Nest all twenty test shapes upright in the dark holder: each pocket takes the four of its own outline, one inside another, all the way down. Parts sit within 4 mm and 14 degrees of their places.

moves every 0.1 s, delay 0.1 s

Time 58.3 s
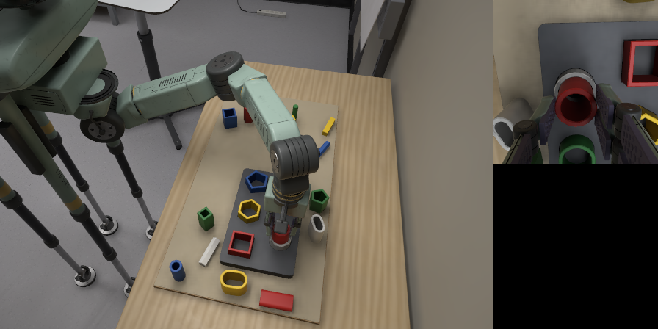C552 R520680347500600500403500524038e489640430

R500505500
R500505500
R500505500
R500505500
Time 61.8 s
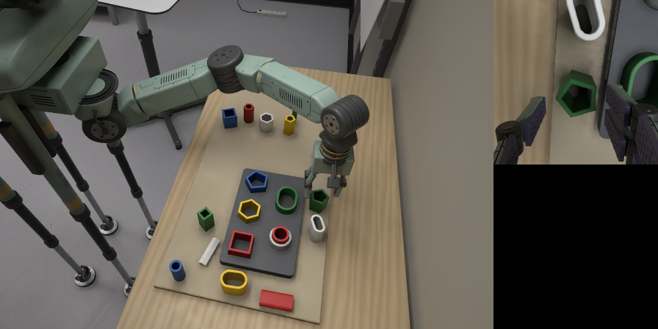C552 R547681375500600500401500513058e489642440

hold
R500507500
R501513500
R501515500
R500511500
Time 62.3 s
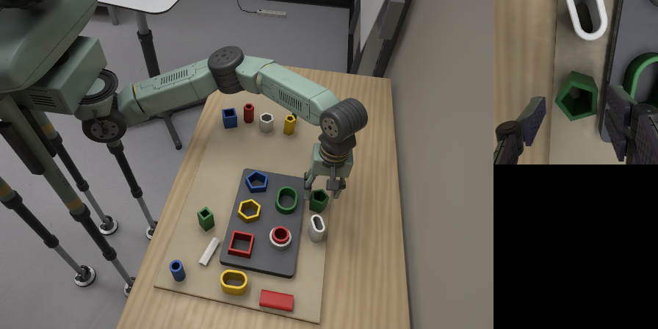C552 R547684375500600500401500512058e489643441

R499506500
hold
hold
hold
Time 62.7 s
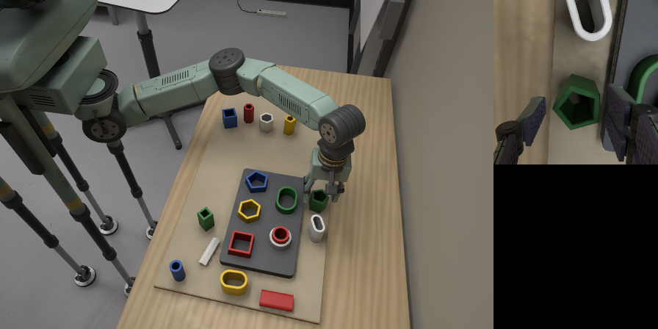C552 R547687375500600500401500513058e489645442

R500500500500500500478
hold
hold
hold
hold
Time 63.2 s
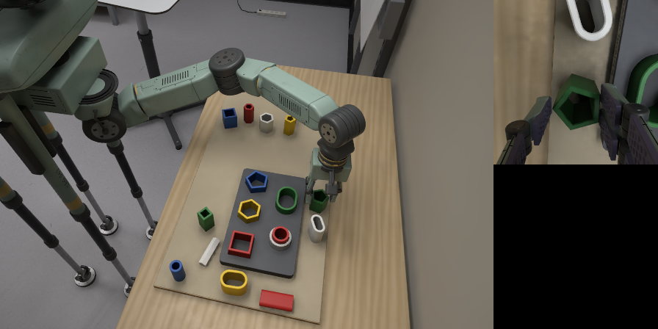C552 R547687375500600500401500513044e489645442

hold
hold
hold
R500500500500500500490
hold
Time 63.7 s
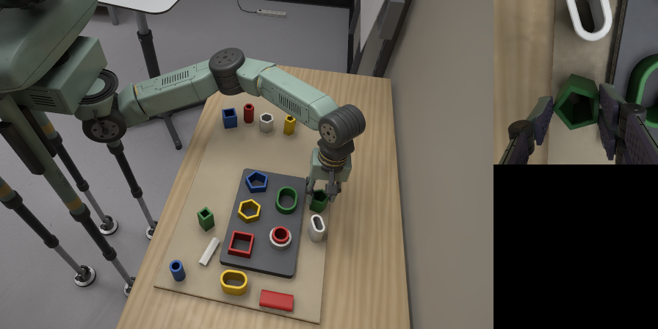C552 R547687375500600500401500513044e489645442

hold
hold
hold
R500493500
R500484500
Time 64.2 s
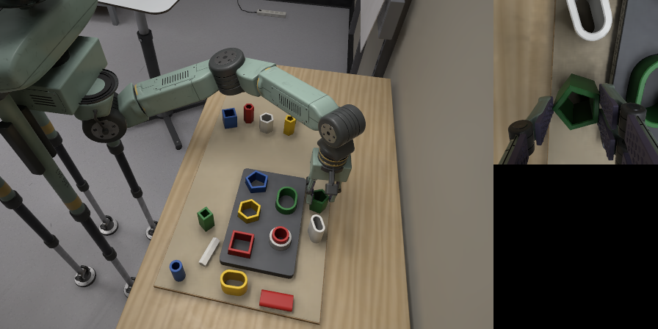C552 R547687375500600500401500513044e489645442

R497475501500498500500
R492471503500496500500
R481473507501491500500
R469479510501486501500
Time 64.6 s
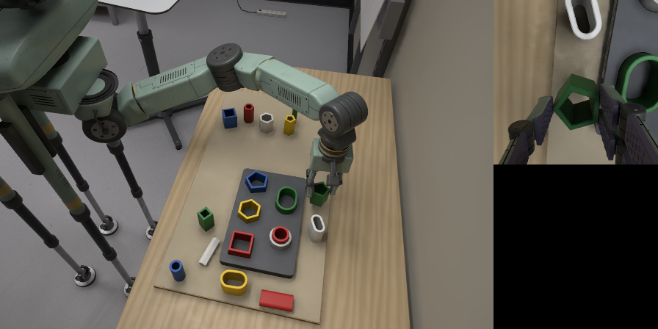C552 R545678375500600500400500509044e488640441

R461487513500483501500
R458494515500482501500
R455498516500481501500
R456499515500482501500
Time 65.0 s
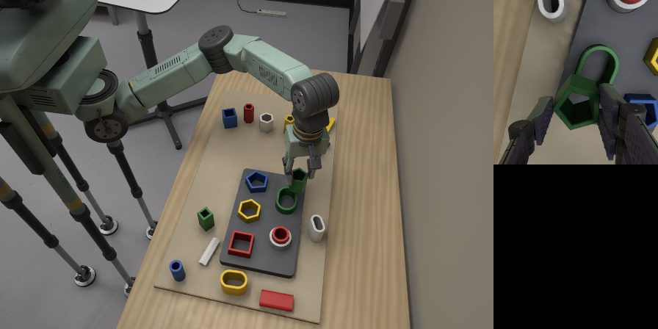C552 R530672381501600500401501485044e482635454

R458501514500484502500
R464503512500487502500
R474506509500492501500e491503518
R484507505499497501500e496506511
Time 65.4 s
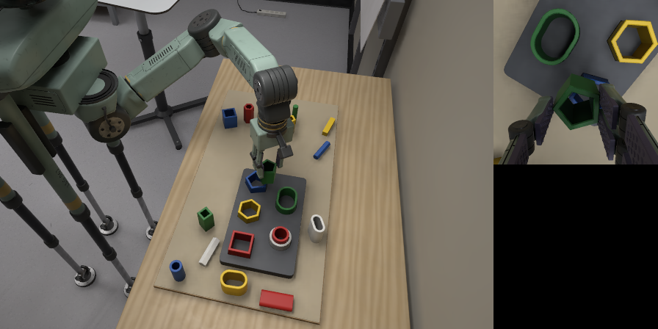C552 R512672387500600501407501462044e475632467

R493505502
hold
R500500500
hold
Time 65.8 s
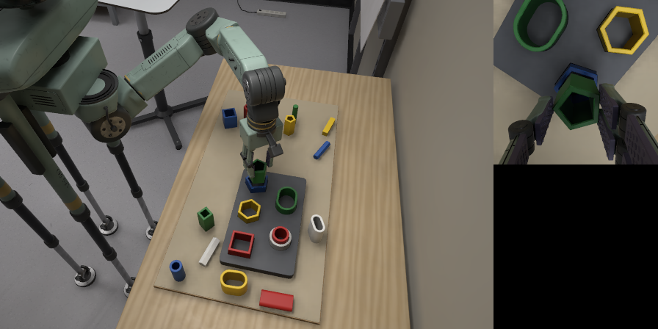C552 R508674389500600500409500460044e474633470

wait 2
R500501500
R499503500501500499500
R499505501
R500506501
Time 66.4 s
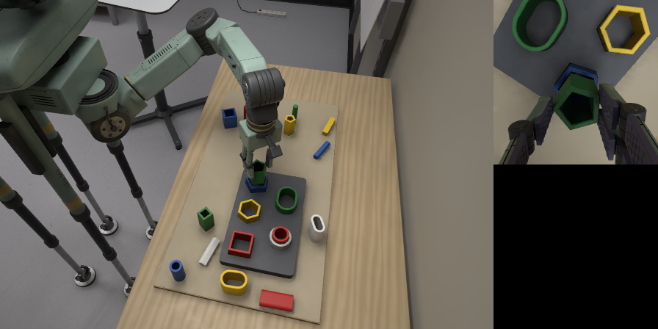C552 R507675389500600501408501460044e474633470

R500506501
R500506500
R500505500
R500505500
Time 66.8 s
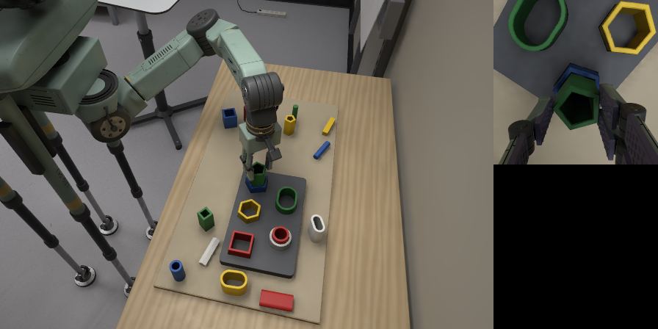C552 R507677389500600501409501460044e474634471

R500506500
R500506499
R500505500
R500505500
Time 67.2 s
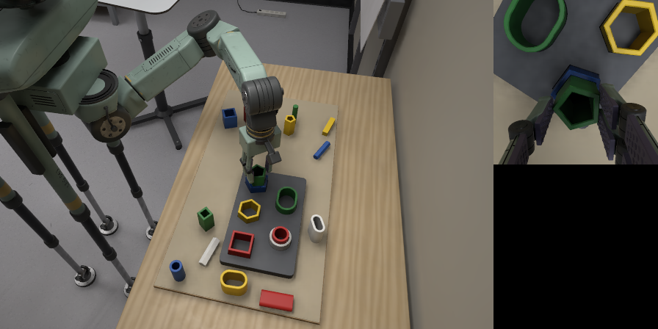C552 R507680389500600501409501460044e474635471

R500506500
R500506500
R500505500
R500505500
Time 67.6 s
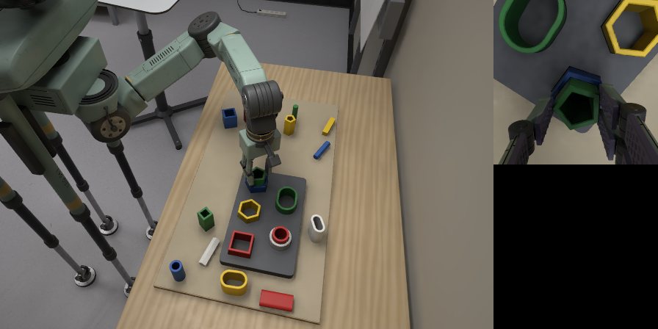C552 R507682389500600501409501460044e475636471

R500506500
R500506500
R500505500
R500504500
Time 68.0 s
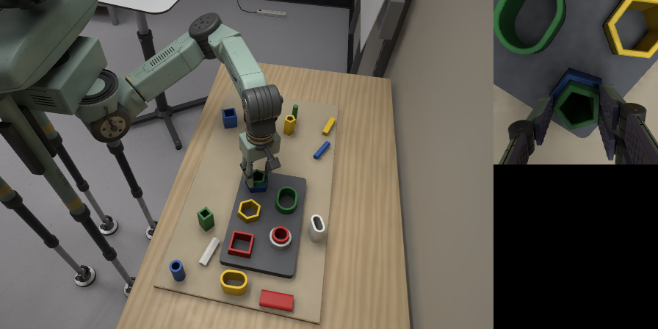C552 R507685389500600501409501460044e475638472

hold
R500501500
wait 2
R500501500500500500513
hold
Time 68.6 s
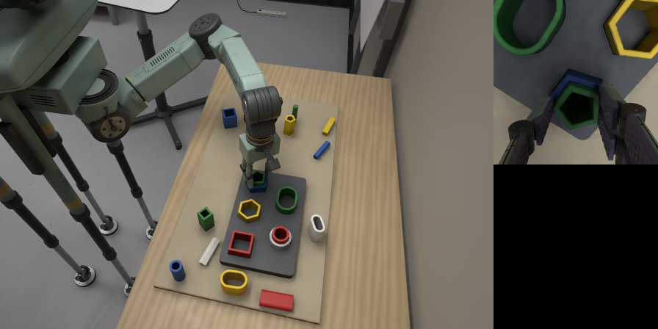C552 R507686389501600501409501460044e475638472

hold
hold
hold
hold
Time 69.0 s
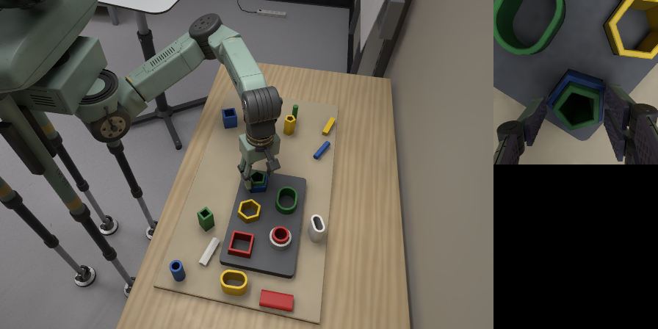C552 R507686389500600501409501460057e475638472

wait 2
R500491501
R500483503500499500500
R502480514500496500500
R504482528500492500500
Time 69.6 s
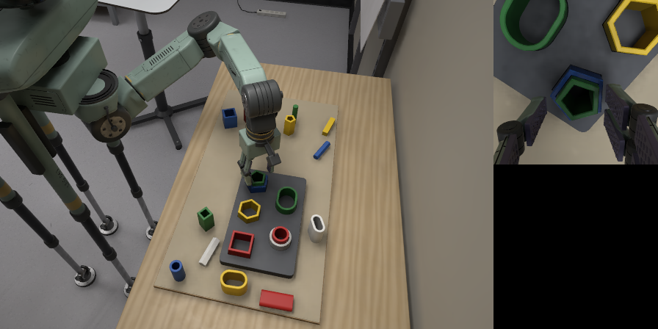C552 R508680391501600501410501457057e473636473

R505489541500486500500
R506496549500481501500
R506500554500478501500
R506501553500478500500
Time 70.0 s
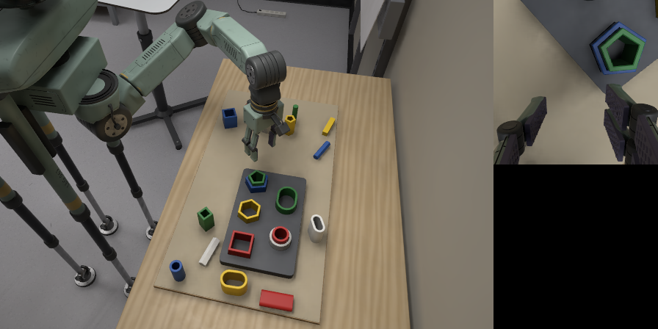C552 R510677412500600500424500435057e462635486

R506501553500479500500
R507502554500479500500
R507503551500481500500
R506505547501483500500
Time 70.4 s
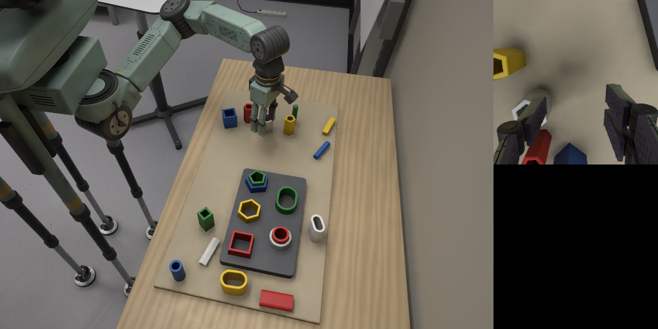C552 R514678435500600499448499415057e450637496

R504507534501490500500
R502508519501496500500
R501506509
hold
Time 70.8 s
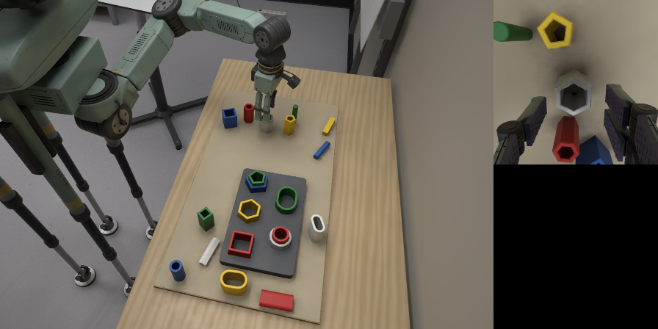C552 R515681445500600500457500410057e445638499

hold
hold
R500507499500500500497
R501514499
R501515500
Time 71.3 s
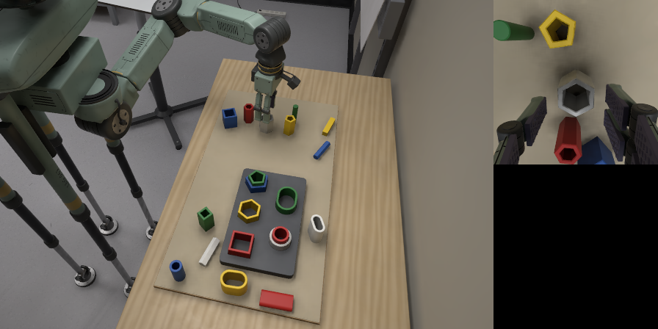C552 R515682445500600500457500410057e445639500

R500512500
R499506500
R500502500
hold
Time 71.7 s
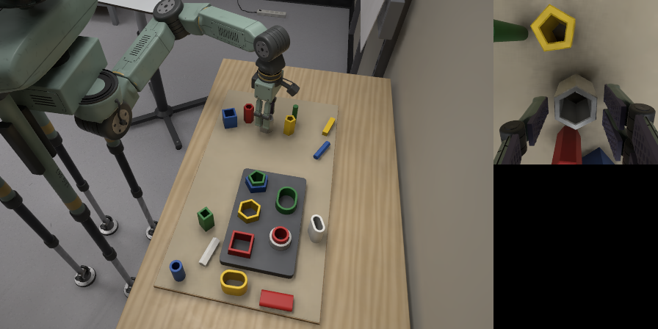C552 R515687445500600500457500410054e445641501

hold
R500500500500501500478
hold
hold
hold
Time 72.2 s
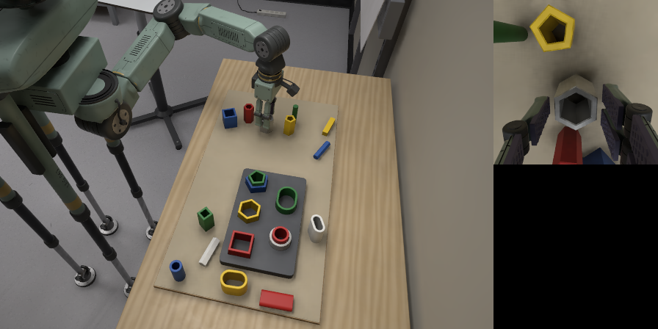C552 R515687445500600500456500410047e445641501

hold
hold
hold
R500500500500499500490
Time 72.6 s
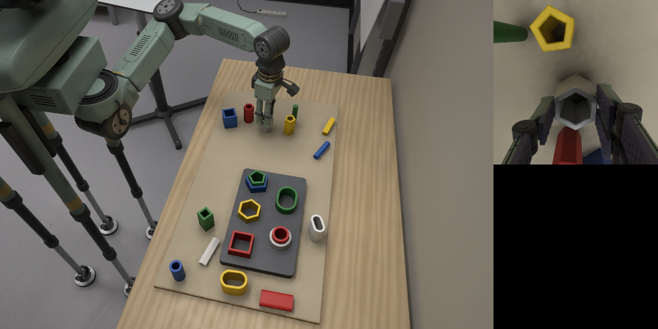C552 R515687445500600500456500410039e445641501

hold
hold
hold
hold
R500492500
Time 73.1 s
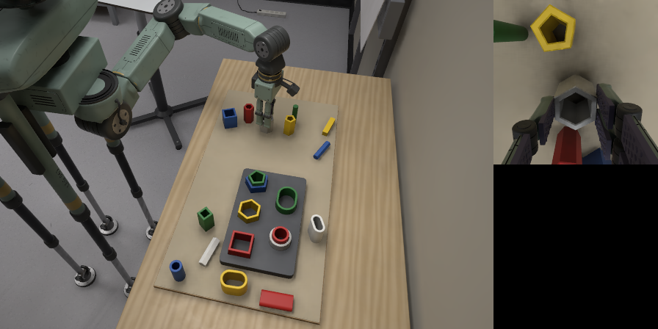C552 R515687445500600500457500410039e445641501

R500482499
R499472496500501500500
R498467491
R497471478500502500500
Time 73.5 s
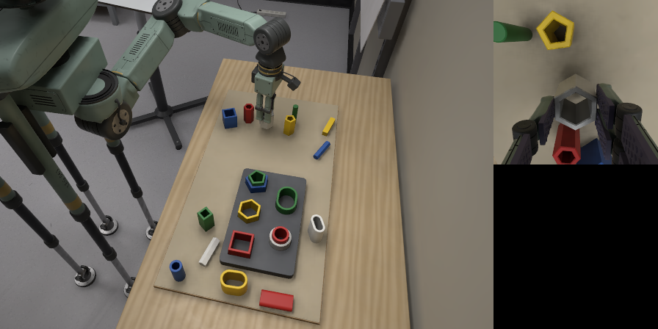C552 R515678444500600500456500410039e446636498

R495479465500504500500
R493488455500505500500
R492496452500505500500
R492499450499506500500
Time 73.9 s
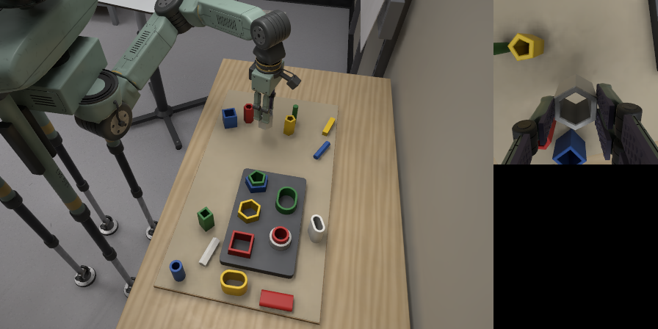C552 R513671431500600500452500413039e451631493

R492500449499506500500
R491500449499506500500
R492500450500506500500
R492500449500506500500e530504471
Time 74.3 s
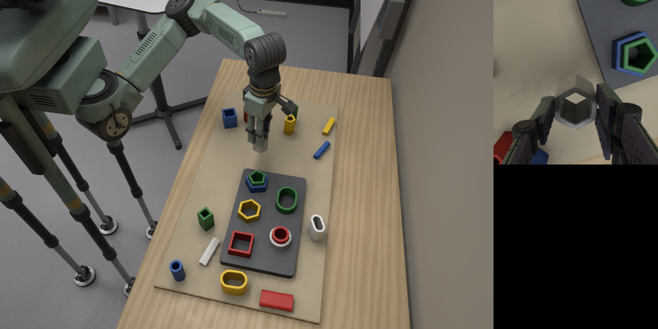C552 R509670409500600500444500417039e460628483

R492500449499506500500e533512469
R492500449499506500500e528506466
R492500451500505500500
R492501452499504500500
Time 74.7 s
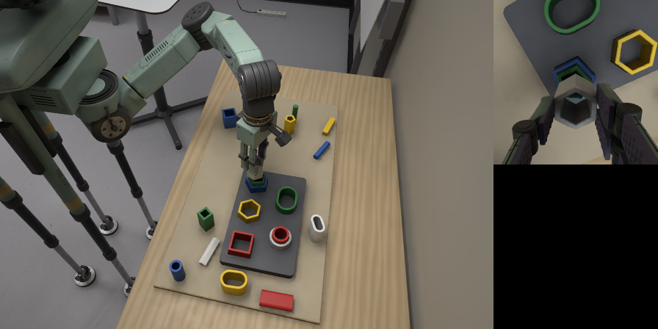C552 R504670384500600500436500423039e475628464

R493504456499504500500
R495508469
R497510483
R499506494
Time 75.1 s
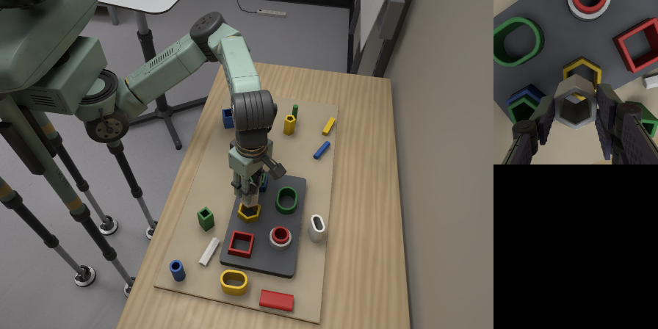C552 R501672368500600500433500426039e479628454

R500502498
hold
hold
hold
R500502500
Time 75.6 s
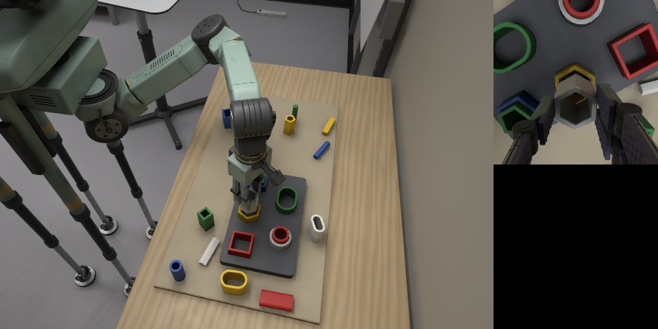C552 R501674366500600500433500426039e480628453

R500505500
R501506500501501500500
R501506500
R500505500
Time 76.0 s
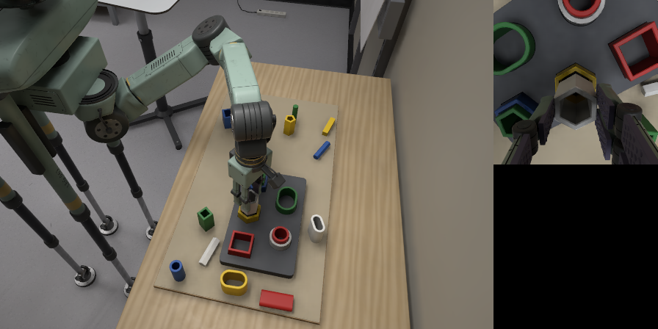C552 R501676366500600501432500427039e480629453

R500505500
R500505500
R500506500
R500506500
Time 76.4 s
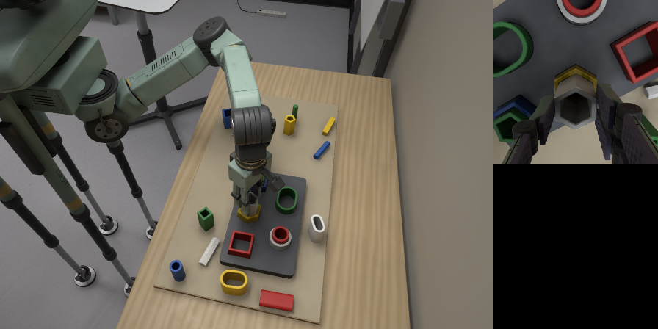C552 R501678366500600501432500427039e481630453

R500505500
R500505500
R500506500
R500506500
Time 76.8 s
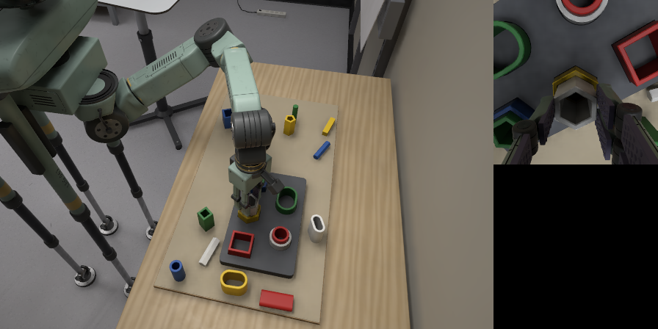C552 R501681366500600501432500427039e481631453

R500505500
R500505500
R500506500
R500506500
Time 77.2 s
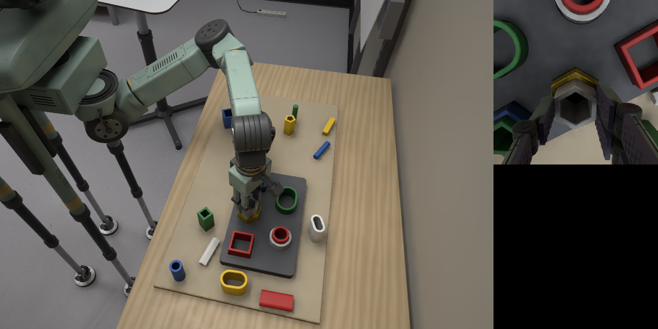C552 R501683366500600501432500427039e481632453

R500505500
R500505500
R500504500
R500502500
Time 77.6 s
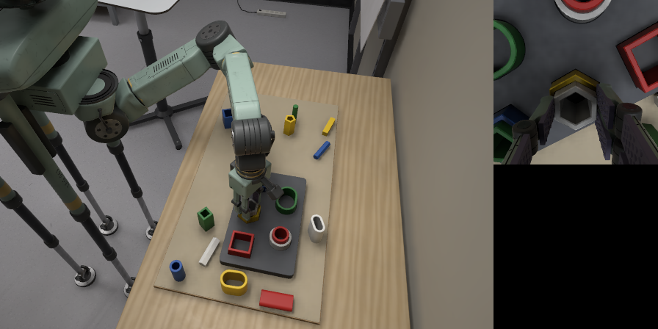C552 R501686366500600501432500427039e482633454

hold
hold
R500501500500500500513
hold
hold
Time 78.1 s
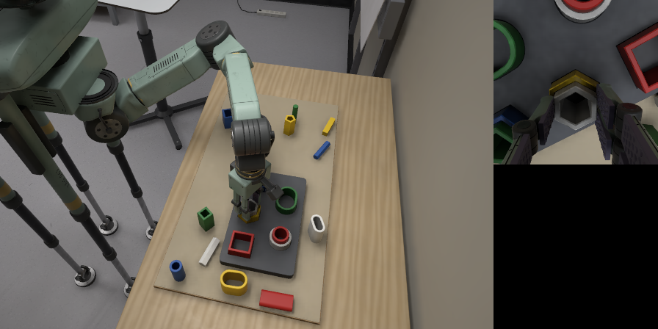C552 R501686366500600500432500427041e482633454

hold
hold
hold
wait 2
R500491500
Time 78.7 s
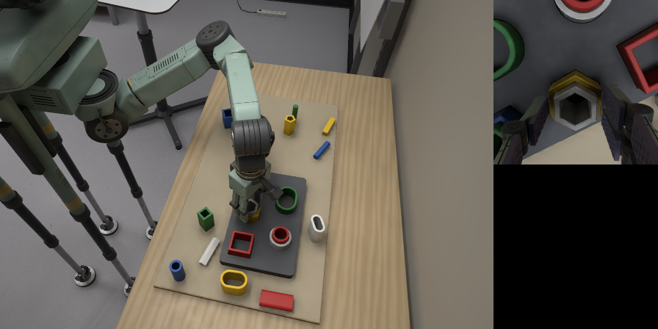C552 R501686366500600500432500427052e482633454

R500482497500499500503
R497479485500495500503e503494484
R495482471500490500500e510502472
R493491458500484500500e511501461
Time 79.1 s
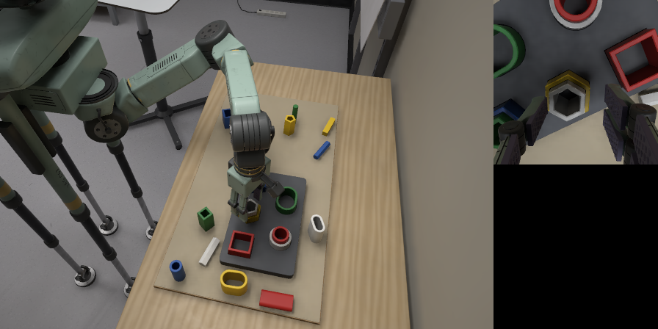C552 R501679362500600500436500423055e482631451

R491497450500479500500
R490499447500478500500e507499450
R491501448499478499500e508508451
R491504449499479499500
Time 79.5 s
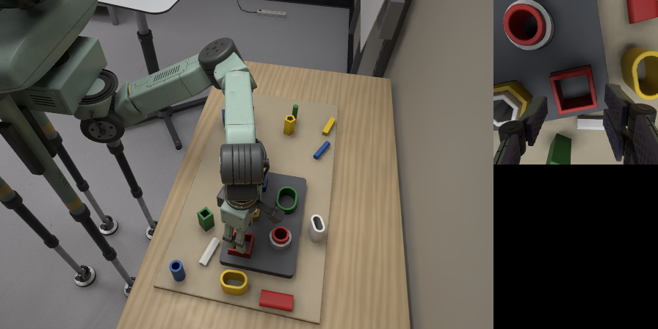C552 R496677340499600501463500407055e486631431

R491506454499482500500
R493507465499488500500
R497509480500495499500
R499506491
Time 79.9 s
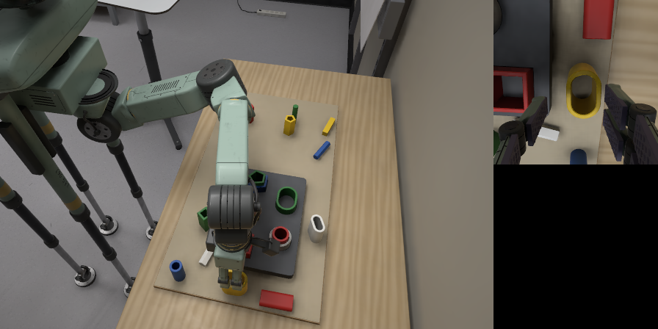C552 R493680323499600500485500401055e486632412

hold
R500500500499500500500
hold
R501501500
